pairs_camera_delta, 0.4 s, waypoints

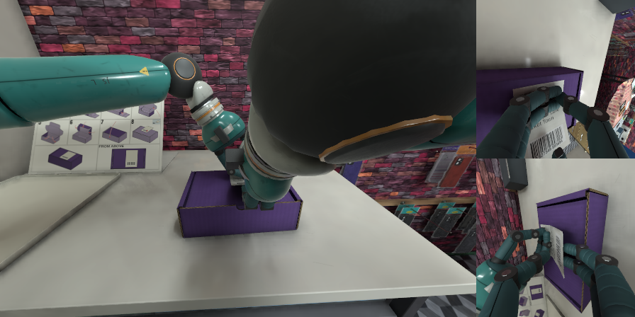R 25 35 285, -6 30 95, 6 95 -30, 17, tips 0 -17 145, 12 19 146, -12 16 147. L 33 29 365, 57 74 37, 82 -55 -16, 0, tips 0 8 145, 12 1 144, -12 0 144. Base. Camera 250, 0 -92 -39

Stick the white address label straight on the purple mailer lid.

R: position x=+2 y=+7 z=-15 rotation rx=-7.0 ry=+0.2 rz=-0.5 grip=-2 thumb thumb_x=+0 thumb_y=+0 thumb_z=+0 index index_x=+0 index_y=-3 index_z=+1 middle middle_x=+0 middle_y=+0 middle_z=+0 | L: position x=+0 y=+9 z=+2 rotation rx=-0.6 ry=+0.2 rz=+0.1 thumb thumb_x=+0 thumb_y=-2 thumb_z=-1 index index_x=+0 index_y=-5 index_z=+2 middle middle_x=+0 middle_y=-3 middle_z=+2 | base forward=+0 left=+0 turn_left=+0.0
